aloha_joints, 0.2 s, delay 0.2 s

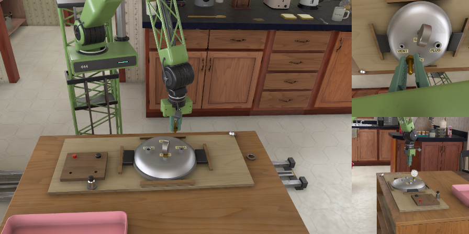R joints -14 46 108 0 27 -161, 810 191 172, 0 0 -100, -8 -100 0, 17. Torso joints 816. Base. Camera 1705 -204 889, -76 34 -55, 38 93 4
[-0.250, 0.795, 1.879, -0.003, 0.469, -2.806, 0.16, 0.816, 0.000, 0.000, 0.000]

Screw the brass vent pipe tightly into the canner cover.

[-0.290, 0.882, 1.859, -0.002, 0.398, -2.965, 0.00, 0.816, 0.000, 0.000, 0.000]
